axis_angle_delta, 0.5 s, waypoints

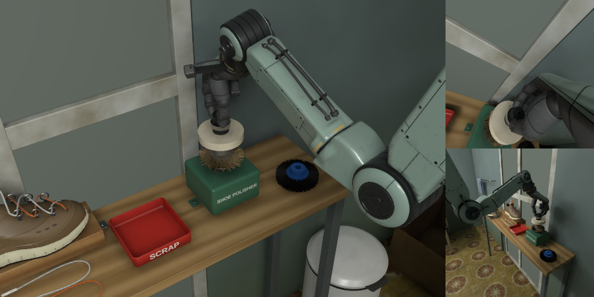R 640 14 221, 0 -1 -100, 94 -35 0, 25, tips 20 32 149, 32 76 150, 8 78 149, -13 49 70. Camera -111 525 827, 65 -45 -61, -58 -82 -2

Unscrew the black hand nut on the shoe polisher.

position: 0.1 -0.1 0.0; rotation: 0.00 -0.01 1.00 39.6; gripper: 1.1; thumb: 0.3 3.3 -1.2; index: -0.3 -1.8 -0.6; middle: -0.1 -1.6 -0.7; ring: 0.0 0.3 -0.3
